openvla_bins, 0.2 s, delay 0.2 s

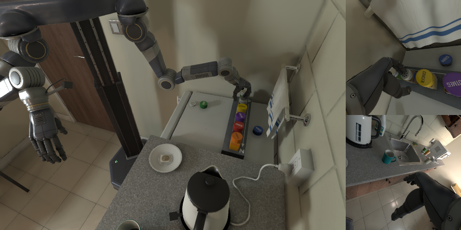R -379 101 628, 7 70 71, 32 66 -68, 96, tips 15 -12 123, 21 106 124, 4 106 125, -13 107 122, -28 104 102. L 366 -96 985, 7 70 71, -94 28 -18, 44, tips 15 -17 125, 24 -76 126, 7 -76 125, -10 -41 65, -22 -40 58. Base. Camera 791, -7 -70 -71

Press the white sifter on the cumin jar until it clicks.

127 128 128 128 128 128 255 128 128 128 128 128 128 128 128 128 128 128 128 128 128 128 129 134 134 128 128 128 118 128 128 128 128 128 128 128 128 128 128 128 128 128 129 129 128 128 128
